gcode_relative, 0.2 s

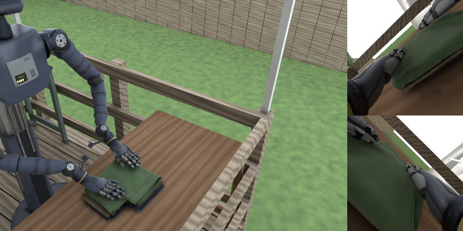R 549 -27 24, 32 9 -94, 90 27 33, 29, tips 56 104 74, 27 144 97, 5 153 103, -18 145 97, -40 122 86. L 493 170 21, 36 -5 -93, -92 13 -36, 30, tips 56 -104 74, 26 -143 97, 4 -153 102, -17 -144 98, -40 -124 84. Base. Camera 1322 -720 1224, -42 69 -59, 85 53 2

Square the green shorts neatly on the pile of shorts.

T1 G91 G1 X-16.0 Y-5.9 Z-1.8 A0.0 B-0.5 C0.0 S29.4
T2 G91 G1 X-13.1 Y-0.5 Z-0.7 A0.4 B0.4 C0.3 S29.0
